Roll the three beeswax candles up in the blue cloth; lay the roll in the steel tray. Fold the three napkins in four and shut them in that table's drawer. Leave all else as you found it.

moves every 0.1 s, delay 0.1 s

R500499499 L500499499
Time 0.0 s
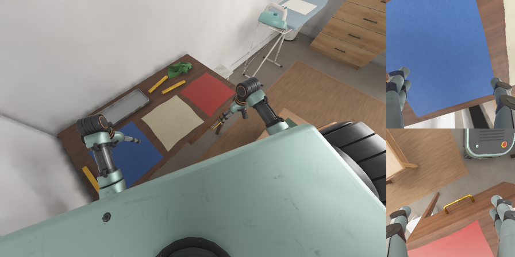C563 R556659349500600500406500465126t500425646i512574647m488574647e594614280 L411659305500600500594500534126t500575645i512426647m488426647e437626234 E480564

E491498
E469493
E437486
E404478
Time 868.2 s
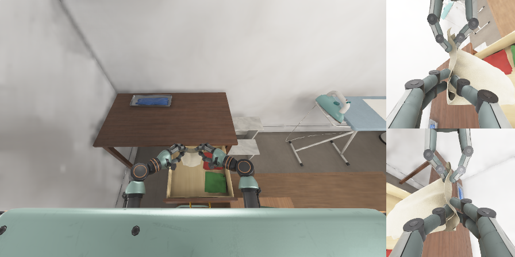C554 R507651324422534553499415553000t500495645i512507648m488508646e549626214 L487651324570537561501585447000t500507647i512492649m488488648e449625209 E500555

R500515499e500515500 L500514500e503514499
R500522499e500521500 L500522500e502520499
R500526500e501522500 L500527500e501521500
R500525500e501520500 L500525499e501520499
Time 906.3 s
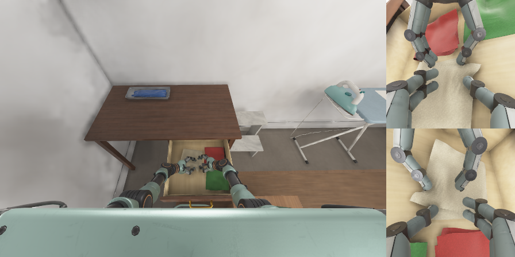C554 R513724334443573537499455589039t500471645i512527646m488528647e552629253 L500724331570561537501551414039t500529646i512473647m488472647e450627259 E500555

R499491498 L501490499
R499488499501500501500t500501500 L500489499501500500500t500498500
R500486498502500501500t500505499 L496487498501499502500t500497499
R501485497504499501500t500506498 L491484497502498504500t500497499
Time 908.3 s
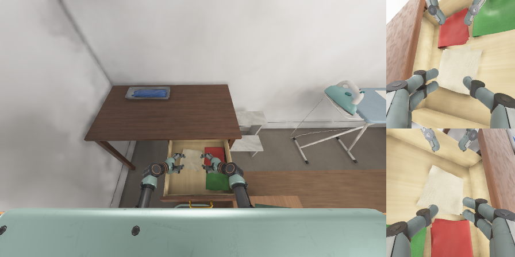C554 R516697326443568547499443582039t500471646i512527646m488527647e551629223 L482696326554569549501558418039t500529646i512472647m488472647e449629223 E500555

R512483479501502497500t500505500i500496500m500495500 L493491495499499502500t500520500i500480500m500480500
R513483477502502497500t500505500i500496500m500495500 L493489495499499502500
R514486476502502498500t500505500i500496500m500495500 L492489496500498502500
R514490474502502498500t500505500i500496500m500495500 L491489497499498502500
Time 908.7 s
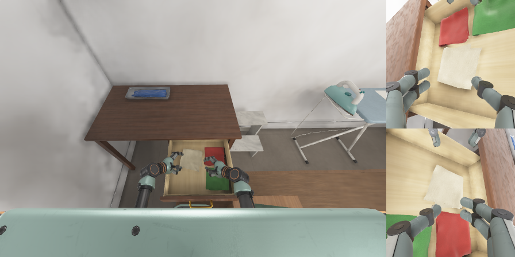C554 R522690317448569550499441581027t500478646i512523646m488521647e553626211 L479691325551570549501557418076t500547646i512454647m488454647e449628220 E500555

R513495471502502497500t500505500i500496500m500495500 L491488496499499502500t500501500
R512500469503502497500t500505500i500496500m500495500 L491488495499499502500
R513501465503502497500t500505500i500496500m500495500 L491487495499498502500
R513501462502502498500t500505500i500496500m500495500 L491488495499498502500
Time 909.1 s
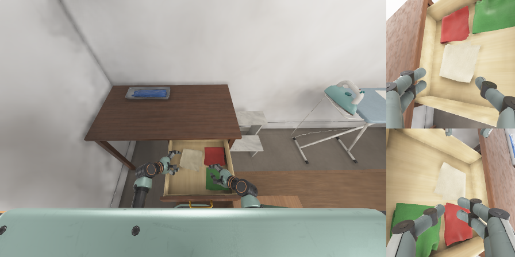C554 R529688302453569554499438578015t500484646i512517646m488515647e556619197 L474685323547573549501555417080t500549646i512452647m488452647e447627216 E500555

R512501462502502498500t500504500i500496500m500495500 L491490495500499502500
R511502462503502498500t500503500i500496500 L491491496500499502500t500504500i500496500m500496500
R510502464503502497500i500496500 L491492496499499502500t500512500i500487500m500488500
R509502467502502497500t500505500i500496500m500495500 L492492495499499502500t500521500i500481500m500481500
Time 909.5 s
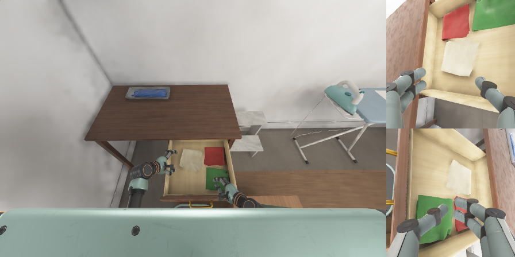C554 R533688288456569558499436576007t500488646i512513646m488511647e559609183 L470681321544575550501555416084t500551646i512450647m488450647e445627214 E500555

R508504469502502498500t500505500i500496500m500495500 L491492494499499502500t500522500i500479500m500479500
R508508470502501499500t500505500i500496500m500495500 L490492494499499502500t500514500i500485500m500485500
R508513472502501499500t500503500i500496500m500496500 L491493494499499502500t500506499m500492499
R507517474503501499500i500496500 L491493494499499502500i500498500
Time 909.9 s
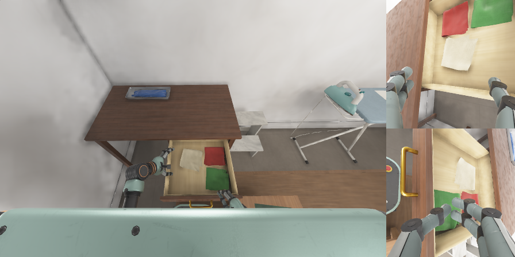C554 R538690273460568561499433574000t500494646i512508646m488505647e562601176 L466676318541577549500553415126t500574646i512426647m488426647e443626211 E500555

R505519479503501499500i500496500 L491493494499498502500
R503519485502501499500t500505498i500498499m500496498 L490494494499498502500t500501500
R501520491501501499500t500509496i500495498m500493497 L490494493499499502500
R500521495501500499500t500512494i500493496m500491495 L491494494499499501500
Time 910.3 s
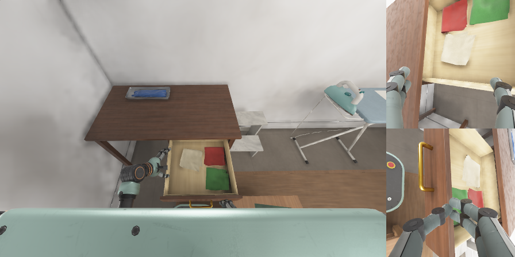C554 R539698266462567564499430572000t500496645i512505646m488504647e562601176 L461673315538579549501552415126t500575645i512426647m488426646e439625208 E500555

R500521498501500499500t500507496i500496498m500494497 L492495494499499501500
R500522498t500501499i500501500m500498499 L492495494499499502500
R500521498i500501500 L493495495499499502500
R500521498 L493496496
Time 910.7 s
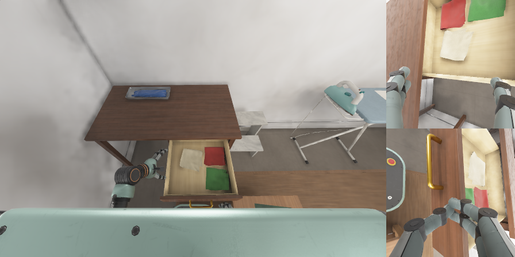C554 R539706265462566565499430571000t500496645i512506646m488504646e562606180 L458670313535580548501551414126t500575646i512426647m488426646e435623206 E500555

R500518499500501499500i500499500 L494497496499500501500
R500515499 L495497496499499501500
R500510499
hold
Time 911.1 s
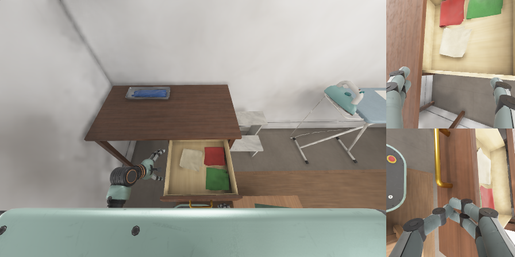C554 R540713265463566565499430571000t500496645i512506646m488504646e561609184 L456668311534581548501550413126t500575646i512426647m488426646e432623204 E500555

hold
hold
hold
hold
L499501501
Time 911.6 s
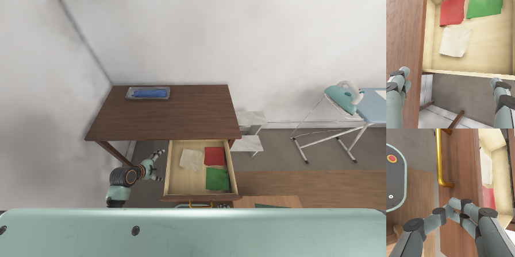C554 R539713265463566565499430571000t500496645i512506646m488504646e561609184 L456668311534581548501550413126t500575646i512426647m488426646e432623204 E500555

hold
L500502501
hold
hold
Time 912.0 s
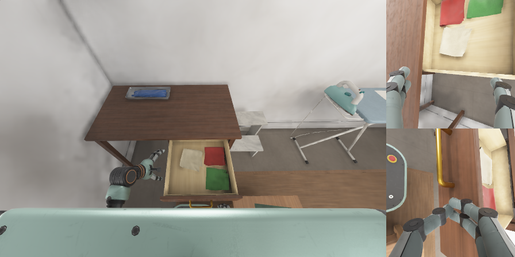C554 R539713265463566565499430571000t500496645i512506646m488504646e561609183 L456669312534581548501550413126t500575646i512426647m488426646e432623205 E500555

R500501502501500501500
R500501505
R500502508
R500502509
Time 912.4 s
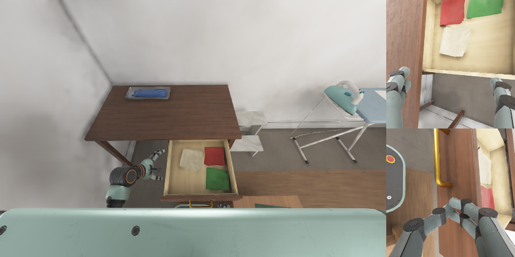C554 R539713267463566566499429570000t500496645i512506646m488504646e561610185 L456669312534581548501550413126t500575646i512426647m488426646e432623205 E500555

R500502509
R500501509
R500501510
R500502511501500500500
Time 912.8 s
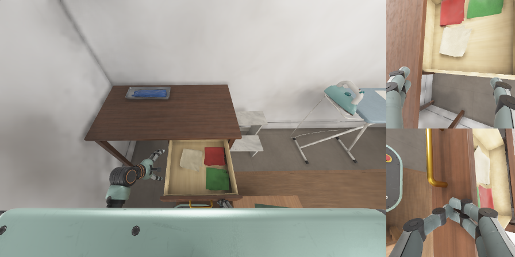C554 R539713270463566566499429571000t500496645i512506646m488502646e561611186 L456669312534581548501550413126t500575646i512426647m488426646e432623205 E500555

R500502516
R500502519
R500502522t500502499m500501500
R500502524501500500500
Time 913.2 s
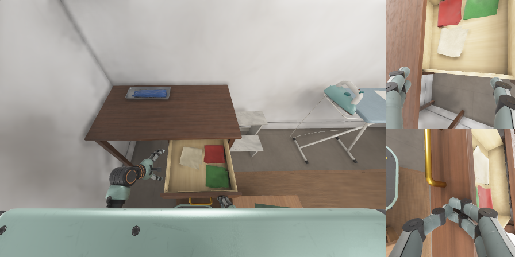C554 R539713277463565566499428570000t500495645i512505646m488502646e561613189 L456668312534581548501550414126t500575646i512426647m488426646e432623205 E500555

R500502527
R500502529501500500500
R500501531t500502499
R500501531501500500500
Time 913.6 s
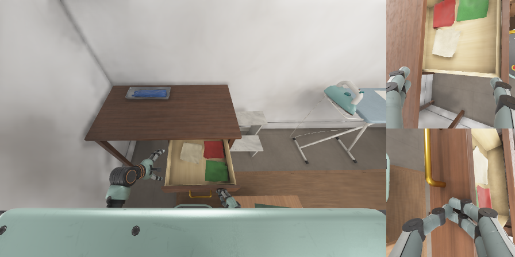C554 R539713289463564567499427569000t500494645i512505646m488501645e561618195 L456668312534581548501550414126t500575646i512426647m488426646e432623205 E500555

R500502531
R500502532501500500500m500503501
R500501532501500500500t500502499
R500501533501500500500
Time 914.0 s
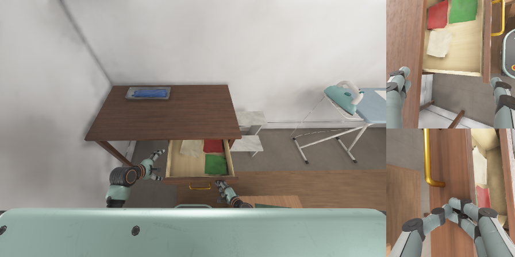C554 R539713301463563568499426567000t500494645i512505646m488501645e560622203 L456668312534581548501550414126t500575646i512426647m488426646e432623205 E500555

R500501533501500500500
R500501533502500500500t500502499
R500501532
R500501533t500501499
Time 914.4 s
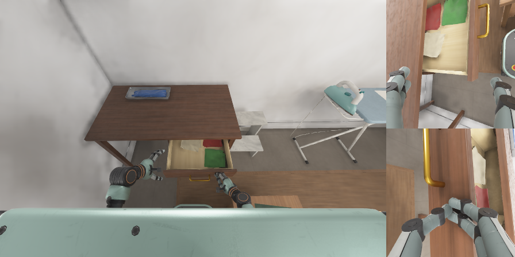C554 R539713312463562570500425566000t500494645i512505646m488501645e560626211 L456668312534581548501550413126t500575646i512426647m488426646e432623205 E500555

R500501532501500500500m500504501
R500501533
R500500533501500500500
R500500532502499500500
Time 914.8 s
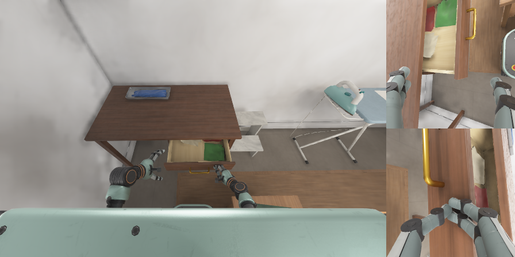C554 R538713324463561570500424565000t500493645i512505646m488500645e560629221 L456669312534581548501550413126t500575646i512426647m488426646e432623205 E500555

R500500532
R500500533501500500500m500505501
R500500533
R500500532502500500500t500501499
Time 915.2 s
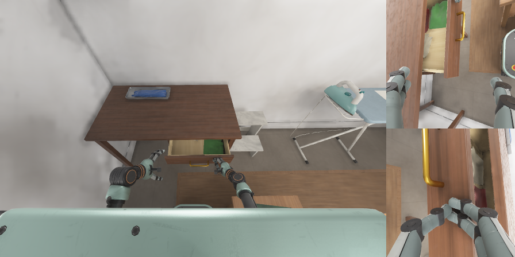C554 R538713336463560571500423564000t500493645i512505646m488500644e560631232 L456669312534581548501550413126t500575646i512426647m488426646e432623205 E500555

R501500531
R501500529m500506502
R500500528501500499500
R500501526
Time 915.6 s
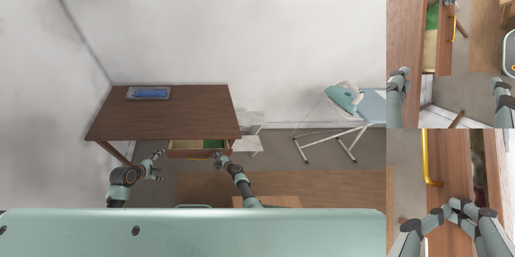C554 R538713347463559572499422563000t500493644i512505646m488500644e560631243 L456669311534581548501550413126t500575646i512426647m488426646e432623205 E500555

R500501524501500500500
R500500522t500501499
R500500519501500500500
R501500517
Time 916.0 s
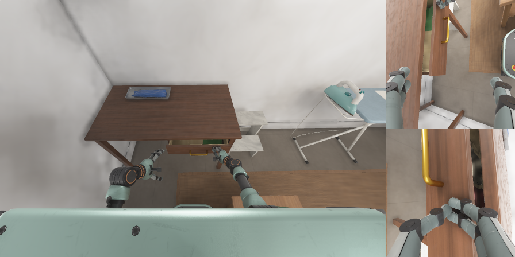C554 R538713356463558573500422562000t500493644i512505646m488500644e559630251 L456669311534581548501550413126t500575646i512426647m488426646e432623204 E500555

R501500515501500500500
R501500514m500506502
R500500512
R500501510t500501500
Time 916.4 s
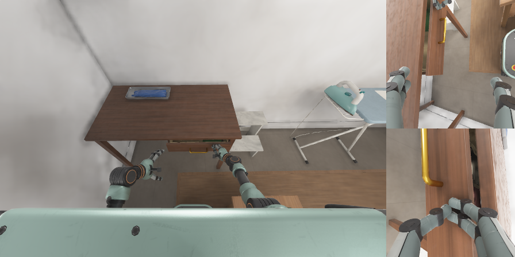C554 R538713359463558573500421562000t500493644i512505646m488500644e559629256 L456669311534581548501550413126t500575646i512426647m488426646e432623205 E500555

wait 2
R501500504m500506502
hold
Rt500500499
R500500505
R500500507
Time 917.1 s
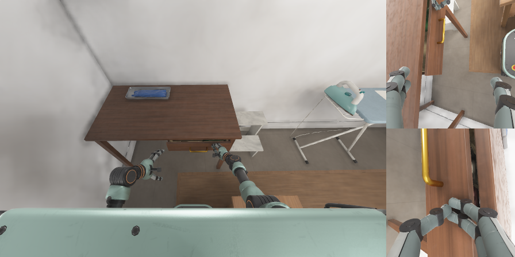C554 R538713360463558573500421562000t500492644i512505646m488500644e559629257 L456669311534581548501550413126t500575646i512426647m488426646e432623205 E500555

R500500508
R500500508
R500500507
R500500507
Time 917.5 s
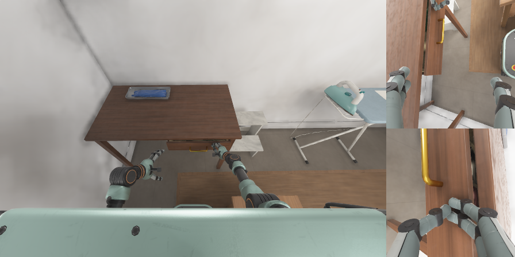C554 R538713362463558573500421562000t500492643i512505646m488500644e559628259 L456669311534581548501550413126t500575646i512426647m488426646e432623204 E500555

R500500507
R500500508
R500500508
R500500508m500507502
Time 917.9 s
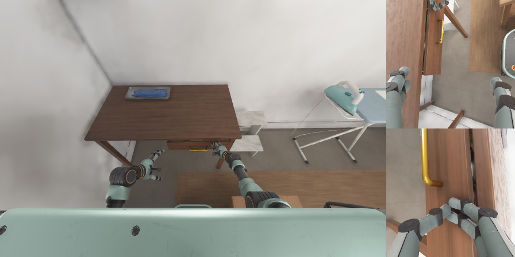C554 R538713363463558573500421562000t500492643i512505646m488500644e559628261 L456669311534581548501550413126t500575646i512426647m488426646e432623205 E500555

R500500508
R500500507
R500501507
R500500507
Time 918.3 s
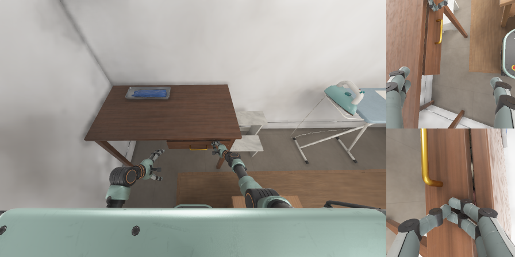C554 R538713364463558573500421562000t500492643i512505646m488500643e559627263 L456669311534581548501550413126t500575646i512426647m488426646e432623204 E500555

R500500508
R500501507
R500501507m500507503
R500500507
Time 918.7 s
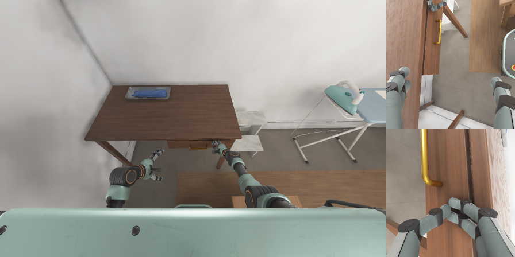C554 R538713366463557573500421562000t500492643i512505646m488500644e559626265 L456669311534581548501550413126t500575646i512426647m488426646e432623204 E500555

R500500507
R500500507
R500501507
R500501507
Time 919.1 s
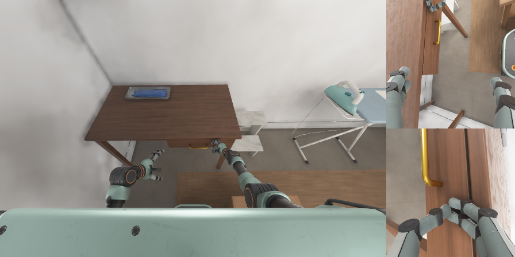C554 R538712368463557573500421562000t500492643i512505646m488501644e559626267 L456669311534581548501550413126t500575646i512426647m488426646e432623204 E500555

hold
hold
hold
R500500500
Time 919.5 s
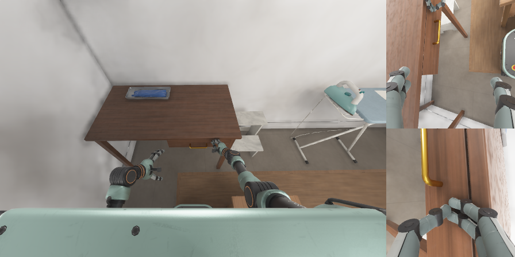C554 R538712368463557573500421562000t500492643i512505646m488500644e559625268 L456669312534581548501550413126t500575646i512426647m488426646e432623205 E500555

R500499494
R500500487t500501500
R501500482t500507498i500496498m500498499
R501500481t500513495i500492496m500491496
